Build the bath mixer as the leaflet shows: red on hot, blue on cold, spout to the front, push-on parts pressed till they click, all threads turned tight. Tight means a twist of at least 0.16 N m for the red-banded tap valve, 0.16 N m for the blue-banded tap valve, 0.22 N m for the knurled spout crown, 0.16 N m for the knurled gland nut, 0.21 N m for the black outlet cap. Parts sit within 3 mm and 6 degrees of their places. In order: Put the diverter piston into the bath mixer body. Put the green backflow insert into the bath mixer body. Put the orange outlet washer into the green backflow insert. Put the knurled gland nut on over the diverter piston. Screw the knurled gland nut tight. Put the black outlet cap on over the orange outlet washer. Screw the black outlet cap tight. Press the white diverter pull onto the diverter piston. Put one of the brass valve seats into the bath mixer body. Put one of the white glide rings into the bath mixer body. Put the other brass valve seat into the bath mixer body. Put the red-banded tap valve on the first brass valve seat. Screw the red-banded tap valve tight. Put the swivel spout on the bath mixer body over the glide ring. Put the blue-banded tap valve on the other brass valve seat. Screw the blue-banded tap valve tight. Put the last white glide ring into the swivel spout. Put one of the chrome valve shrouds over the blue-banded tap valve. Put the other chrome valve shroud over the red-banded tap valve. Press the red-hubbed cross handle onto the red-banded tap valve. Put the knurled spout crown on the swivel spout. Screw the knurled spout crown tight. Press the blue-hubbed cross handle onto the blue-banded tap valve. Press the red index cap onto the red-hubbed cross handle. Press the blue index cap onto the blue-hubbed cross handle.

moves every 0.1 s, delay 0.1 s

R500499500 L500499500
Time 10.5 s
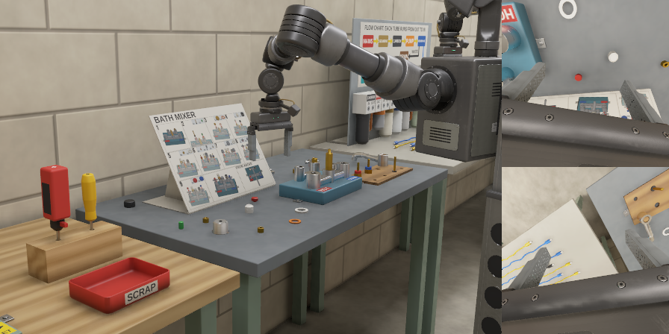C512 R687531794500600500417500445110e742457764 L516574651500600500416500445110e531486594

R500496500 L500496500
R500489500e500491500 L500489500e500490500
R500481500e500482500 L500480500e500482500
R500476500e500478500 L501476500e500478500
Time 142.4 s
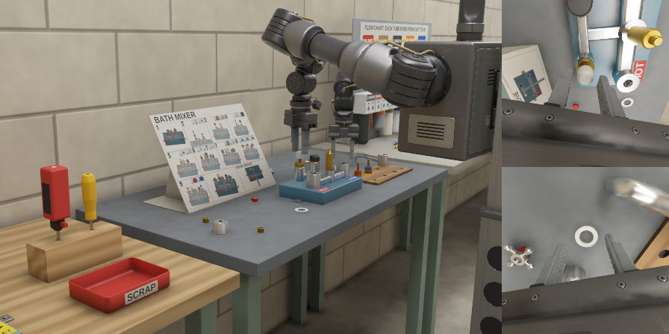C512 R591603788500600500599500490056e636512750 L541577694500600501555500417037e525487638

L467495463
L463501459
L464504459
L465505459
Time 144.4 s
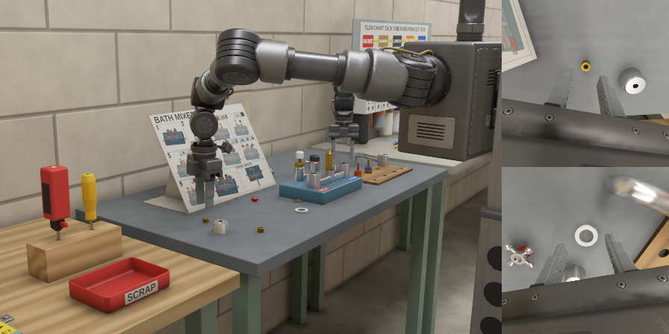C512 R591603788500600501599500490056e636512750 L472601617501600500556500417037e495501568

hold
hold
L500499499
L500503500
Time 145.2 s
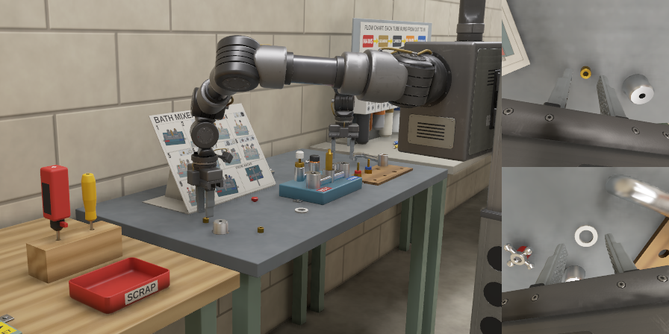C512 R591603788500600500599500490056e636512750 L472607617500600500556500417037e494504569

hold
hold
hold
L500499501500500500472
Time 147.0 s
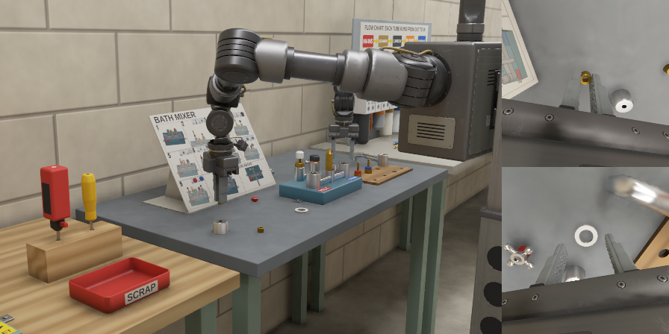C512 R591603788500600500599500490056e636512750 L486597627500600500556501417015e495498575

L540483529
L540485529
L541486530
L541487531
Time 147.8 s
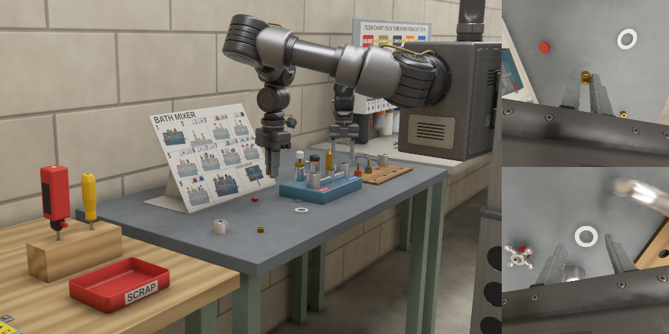C512 R591603788500600500599500490056e636512750 L520586651500600500556501417015e500491599

L542491531
L542492531
L540494530
L535498526
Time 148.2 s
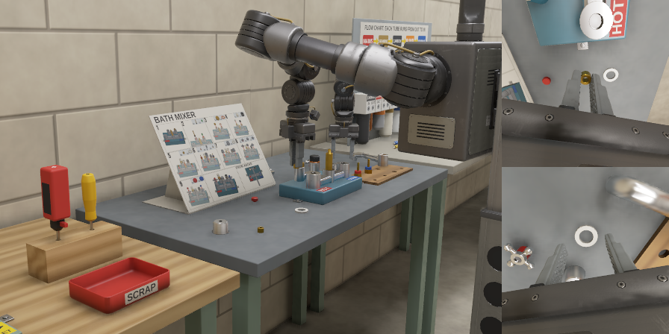C512 R591603788500600500599500490056e636512750 L538583664500600500556500417015e508488617

L527503519e517501527
L515508511
L504511503
L500507500
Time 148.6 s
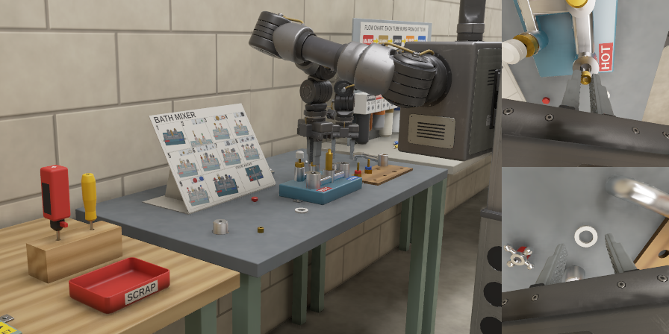C512 R591603788500600500599500490056e636512750 L550584673499600500556500417015e516489629

L499502499
hold
hold
hold
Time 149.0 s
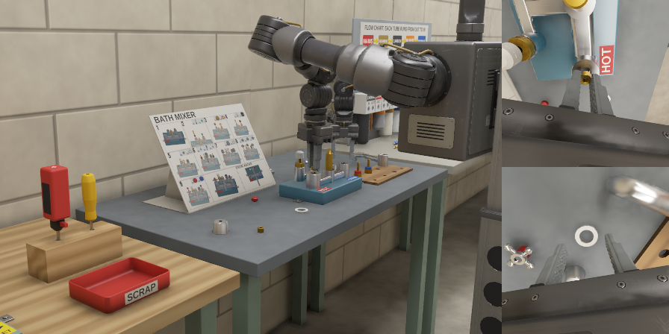C512 R591603788500600500599500490056e636512750 L550586673500600501556501417015e515491629

L499500500
L499501500
L500503500
L501504500
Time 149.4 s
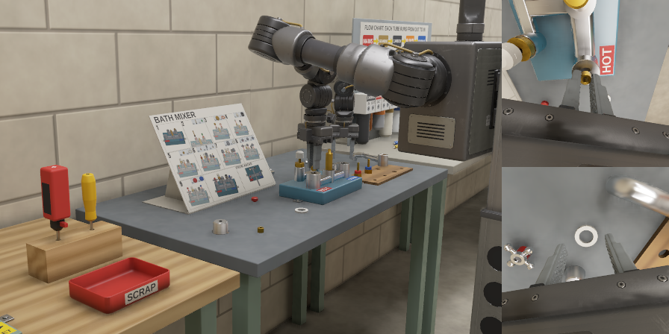C512 R591603788500600500599500490056e636512750 L550587673500600501556501417015e515491630

L501503500
L500502500
L500502499
L500502499
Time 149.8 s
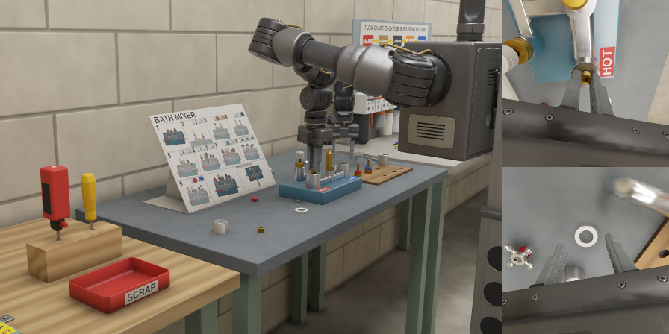C512 R591603788500600500599500490056e636512750 L550589673500600501556501417015e515493630

L500502500
hold
hold
hold
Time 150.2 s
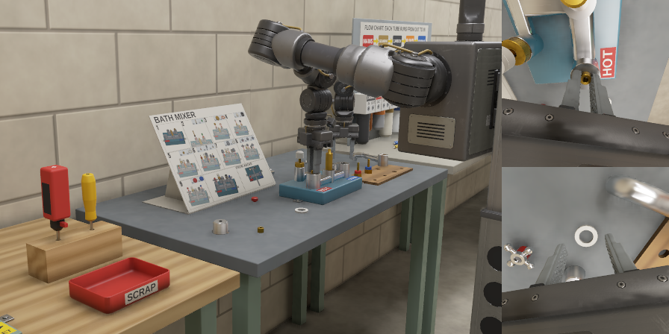C512 R591603788500600500599500490056e636512750 L550590673500600501556501417015e515494630

R501510499 L500499500500500500516
R501519499
R500519500 L500499500
R500513501
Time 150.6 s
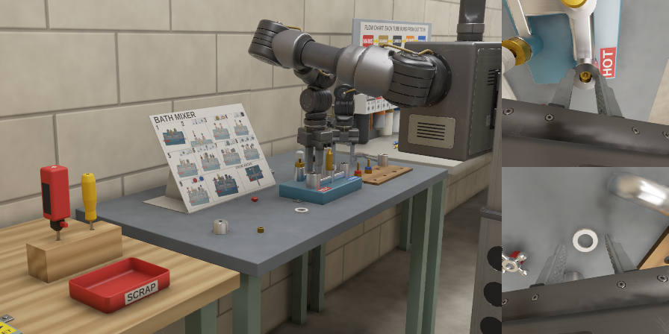C512 R591609788500600500599500490056e635516749 L550590673500600501556501417031e515494630

R500506500
hold
hold
R500499500500501500473
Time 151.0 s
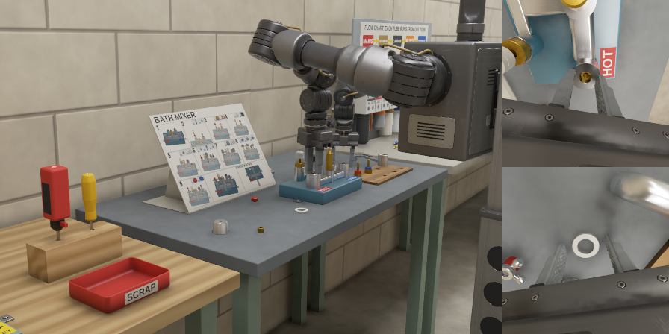C512 R591611788500600500599500490056e635518749 L550590673500600501556501417031e515494630

hold
R500499500500500500500
R500499499
hold
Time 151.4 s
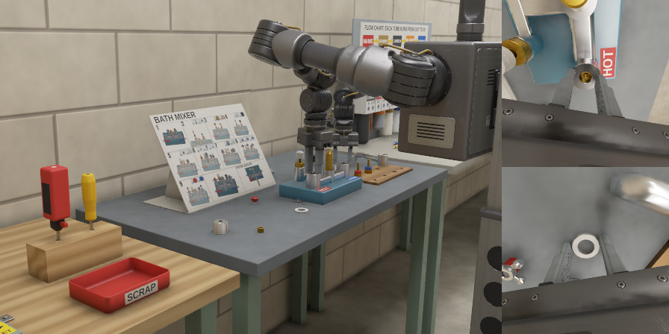C512 R591611788500600500599500489036e635518749 L550590673500600501556501417031e515494630

hold
hold
R500499500500500500493
R500499500500500500504
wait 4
R500489498 L496494493500500500504
R499478493 L492489484
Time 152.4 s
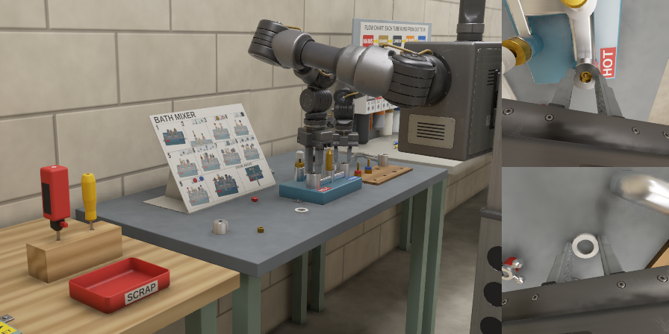C512 R591611788500600500599500489035e635518749 L550590672500600500556500417031e515494630

R496469481 L484490470
R492467468 L479495458
R489468461 L475498452
R488472457 L474500452e479497451
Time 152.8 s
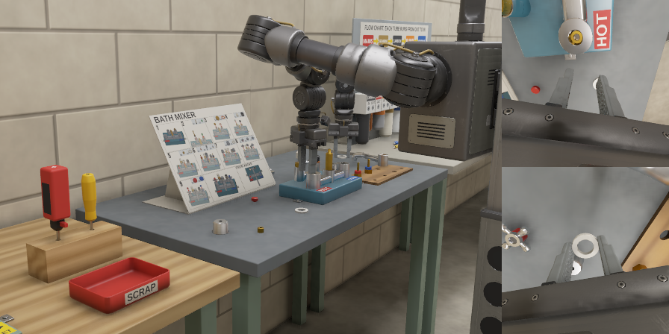C512 R589599778500600501599500489035e640508752 L543587658500600501556501417035e508491619

R489475456 L475502452
R489477455e497481496 L476503453
R488478453e492476492 L475504453
R487479452e489478490 L474505452
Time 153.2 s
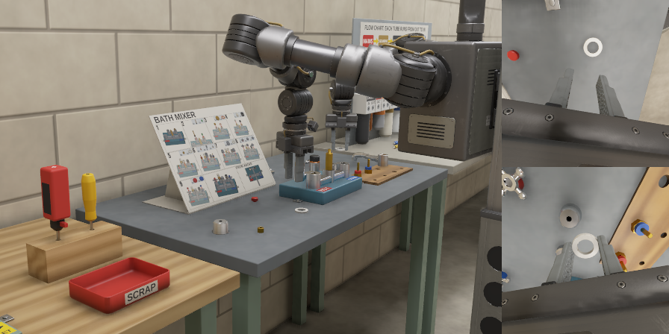C512 R583588759500600501599500489035e641500751 L531588638500600501556501417035e499492597

R488481452e486480488 L475506452
R488482453e485479486 L475506454
R488483454e483483485 L476507454
R488483453e482488485 L476509454
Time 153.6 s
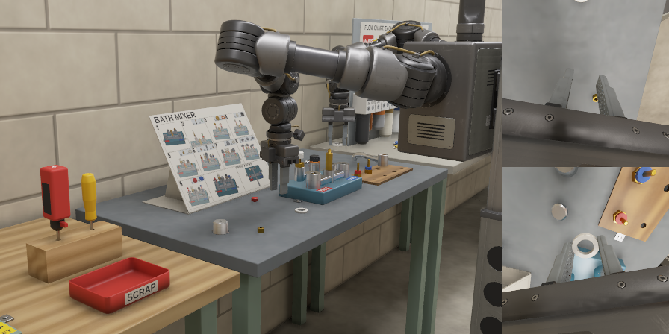C512 R577580736500600501599500489035e633489745 L518592615500600501556501417035e496497564

R487484452e481484482 L476512456
R487485452e479481477 L478515459
R487486451e479483476 L485518471
R488487451e478490477 L492518485
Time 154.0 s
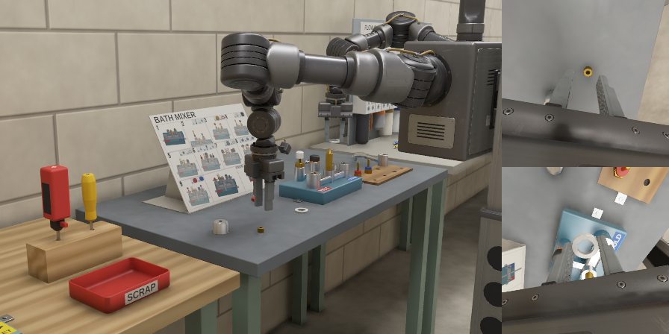C512 R571573715500600501599500489035e624482736 L509599598500600501556501417035e499504544

R488488452 L497511496
R488490455 L500502500
R490494460
R492499467
